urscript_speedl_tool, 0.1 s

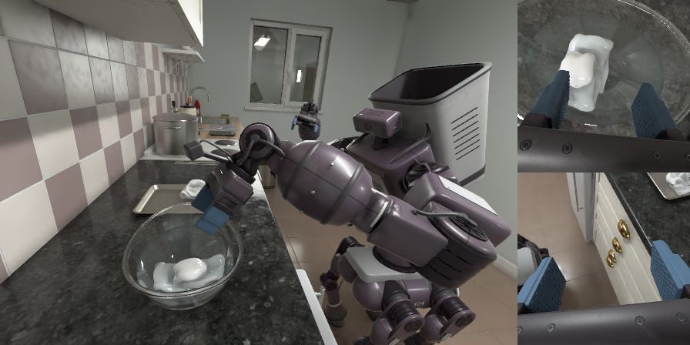R 229 175 1135, -25 47 -85, -95 -27 14, 94. L -90 238 404, -59 78 -20, -34 -1 94, 69. Camera 1300, 2 34 94, 100 -6 0

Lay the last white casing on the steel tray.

speedl(in_tool([0.000, 0.000, 0.001, 0.00, 0.00, 0.00]), a=5) # right
rq_move(0) # right
speedl(in_tool([0.001, -0.106, 0.017, 0.05, -0.01, -0.08]), a=5) # left
rq_move(69) # left
